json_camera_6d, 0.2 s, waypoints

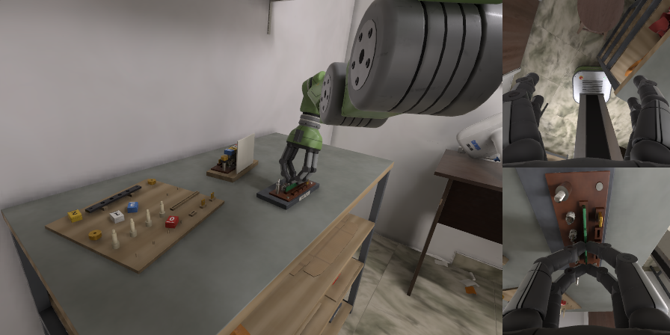R 119 33 747, -25 96 13, 77 28 -58, 0, tips 18 -7 146, 18 6 147, -18 5 145, -18 -6 146. L -263 117 118, -5 93 37, 16 -36 92, 126, tips 18 74 147, 18 -74 147, -18 -74 147, -18 74 147. Base. Camera 357, 6 -93 -37
{"right": {"position": [0.119, 0.033, 0.747], "rotation": [0.592, 0.044, 0.805, 0.766, 0.281, -0.578], "gripper": 0.000, "thumb": [0.018, -0.007, 0.146], "index": [0.018, 0.006, 0.147], "middle": [-0.018, 0.005, 0.145], "ring": [-0.018, -0.006, 0.146]}, "left": {"position": [-0.263, 0.117, 0.118], "rotation": [-0.986, -0.109, 0.129, 0.160, -0.359, 0.919], "gripper": 0.126, "thumb": [0.018, 0.074, 0.147], "index": [0.018, -0.074, 0.147], "middle": [-0.018, -0.074, 0.147], "ring": [-0.018, 0.074, 0.147]}, "base": [0.000, 0.000, 0.000]}

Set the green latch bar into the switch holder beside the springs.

{"right": {"position": [0.119, 0.031, 0.745], "rotation": [0.606, 0.005, 0.795, 0.767, 0.262, -0.586], "gripper": 0.000, "thumb": [0.018, 0.010, 0.138], "index": [0.018, -0.018, 0.133], "middle": [-0.018, -0.017, 0.133], "ring": [-0.018, 0.016, 0.134]}, "left": {"position": [-0.263, 0.116, 0.118], "rotation": [-0.986, -0.110, 0.129, 0.160, -0.360, 0.919], "gripper": 0.126, "thumb": [0.018, 0.074, 0.147], "index": [0.018, -0.074, 0.147], "middle": [-0.018, -0.074, 0.147], "ring": [-0.018, 0.074, 0.147]}, "base": [0.000, 0.000, 0.000]}
